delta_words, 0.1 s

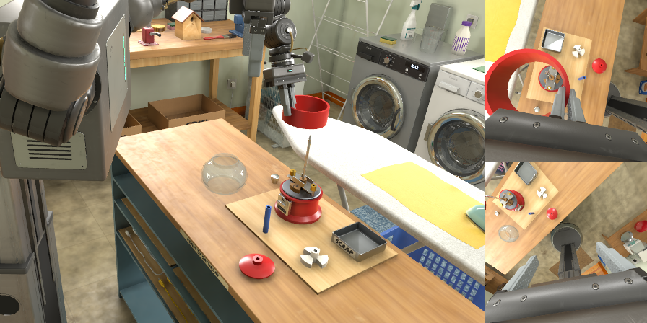R 36 249 824, 0 100 0, 7 0 -100, 110. L 170 497 1191, 24 91 -35, -83 0 -56, 7. Base. Camera 828, 4 49 87, 100 -8 0

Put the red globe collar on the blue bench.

R right 0 L left 10 down 16 away 25 tipaway 0 close 7 B500500500
